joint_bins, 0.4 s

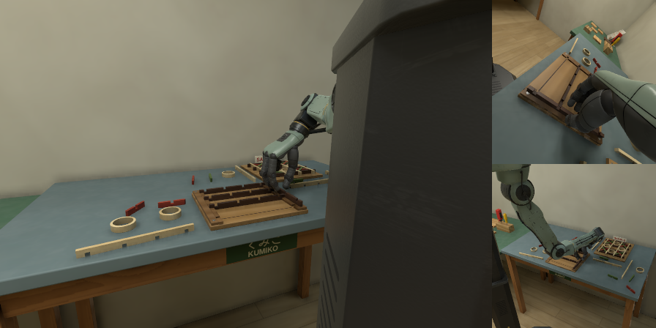R joints -10 18 76 36 -106 -106, 493 180 51, 0 0 -100, -54 84 0, 17, tips 20 39 149, 30 75 150, 8 75 150, -13 48 80. Torso joints 776. Base. Camera -243 153 278, 96 18 -22, 18 -98 0

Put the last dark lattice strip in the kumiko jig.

128 128 123 127 132 125 7 128 132 128 128 125 128 128 125 128 128 128 128 128 128 128 128
